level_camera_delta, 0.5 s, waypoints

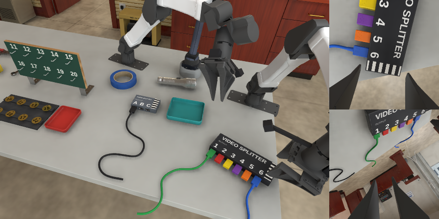R 171 455 534, -23 60 -77, 81 -33 -49, 25. L 324 554 367, -17 98 12, 63 1 77, 75. Camera 1419, 2 69 72, 100 -2 0

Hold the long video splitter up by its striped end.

R500500500500500500500 L501516500500500500500
